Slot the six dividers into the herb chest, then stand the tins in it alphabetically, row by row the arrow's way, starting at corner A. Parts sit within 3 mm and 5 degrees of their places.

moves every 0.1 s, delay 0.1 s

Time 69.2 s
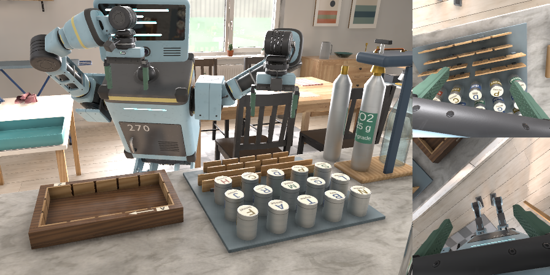C520 R437559525500600500401500512110e367534541 L553574502500600500599500489110e575541573

hold
R500498500e501503496 L500497500
R500491501e504505490 L500491501e500493501
R500484501e507502488 L500484501e500486501
R500478501499500500500e507494492 L500478500499500500500e499480501
R500473501e506484499 L500473500e497476501
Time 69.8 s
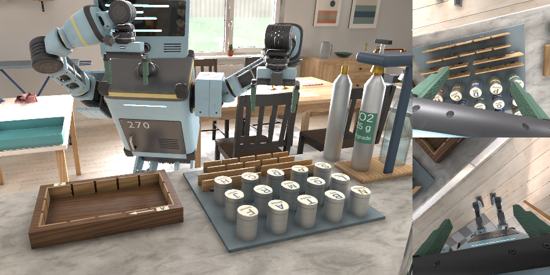C520 R437553525500600500401500512110e369534537 L553567502500600499599500489110e575535573

R500473501e504479503 L500473501e497476501
R500478500e502479504 L500478501e498478501
R500481500e501480504 L500480500e499479501
R500481500e500480504 L500481500e499479501
R500480500e501479504 L500480500e499478502
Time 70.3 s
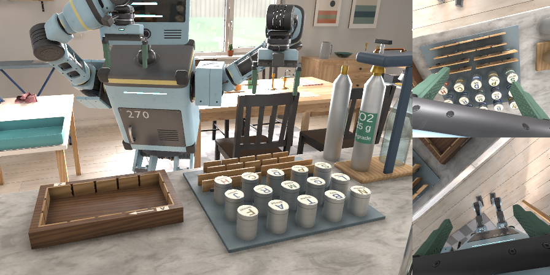C520 R437540526500600499401500512110e371522539 L553555503500600499599500489110e574523574

R500480500e501480504 L500480500e499478501
R500481500e501481503 L500481500e499478501
R500484499e500482503 L500485499e500478501
R500490498e498485502 L500491498e500481500
R500498497501500500500e498494500 L500498498501500500500e500490498
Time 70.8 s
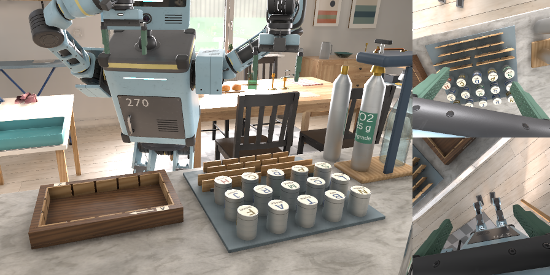C520 R437531526500600499401500512110e371514541 L553546502500600499599500489110e574513574

L500502499
hold
hold
hold
R492499502e490495505 L500499500500500500460
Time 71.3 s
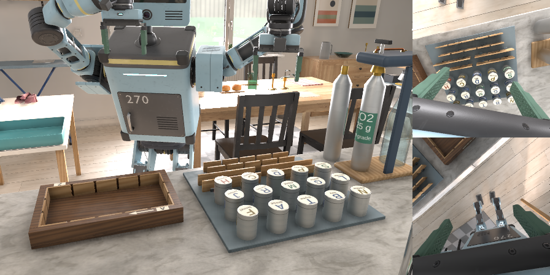C520 R437531525500600501401500512110e370512540 L553546502500600500599500489110e574511574

R482499503e479490511 L500499500500500500460
R467499506e465486519 L499499500500500500460
R456499510e454487525 L499499501500500500460
R449497511e452495524 L499499501500500500460
R447497511e454505520 L500500500500500500473
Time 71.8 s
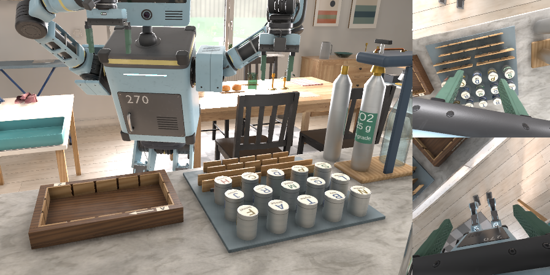C520 R418530529501600500401501512110e351507551 L553546502500600500599500489049e574510574

R447498510e456510519
R449498510e460511520
R454499510e465509522
R460499509e471505524
R472498506e480500521
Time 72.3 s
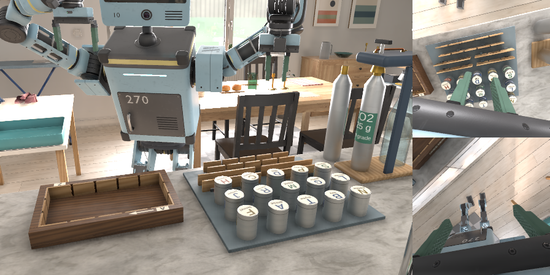C520 R394530535501600500401501512110e333512560 L553546502500600500599500489036e574511573

R483499503e489499514
R493499501
L500500500
hold
hold
hold
